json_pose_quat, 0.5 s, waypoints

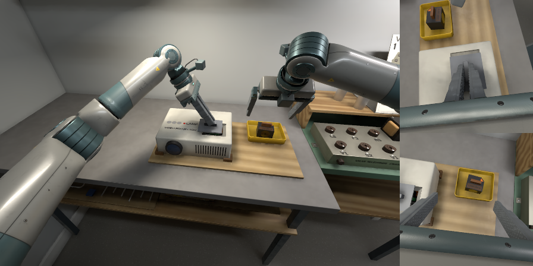R 626 -311 186, 49 -13 -86, -25 -97 0, 128. L 681 -119 133, -14 -53 -84, -97 25 0, 11. Camera 141 -12 522, 77 -9 -63, -12 -99 0
{"right": {"position": [0.626, -0.311, 0.186], "rotation": [0.035, 0.957, -0.124, 0.260], "gripper": 0.128}, "left": {"position": [0.681, -0.119, 0.133], "rotation": [0.224, 0.587, -0.758, 0.173], "gripper": 0.011}}

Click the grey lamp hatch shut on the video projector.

{"right": {"position": [0.625, -0.311, 0.186]}, "left": {"position": [0.678, -0.133, 0.123], "rotation": [0.228, 0.583, -0.760, 0.174], "gripper": 0.000}}
